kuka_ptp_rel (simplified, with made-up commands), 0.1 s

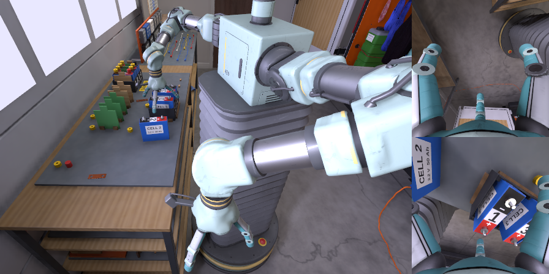R joints 91 79 -118 129 -132 81 -38, 319 -383 133, 2 -1 -100, -37 -93 0, 142, tips 0 -112 126, 89 51 135, -89 51 135. L joints -24 115 2 126 -103 68 -68, 334 418 234, 0 0 -100, 0 -100 0, 142, tips 0 82 147, 71 -41 147, -71 -41 147. Torso joints 465. Base. Camera 438 640 729, -27 -72 -64, -94 34 1

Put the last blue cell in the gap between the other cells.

R: PTP_REL {A1 1.29, A2 -3.04, A3 -0.06, A4 0.87, A5 0.70, A6 0.78, A7 2.25}
L: PTP_REL {A1 0.01, A2 0.05, A3 0.05, A4 -0.06, A5 0.11, A6 0.04, A7 -0.09}
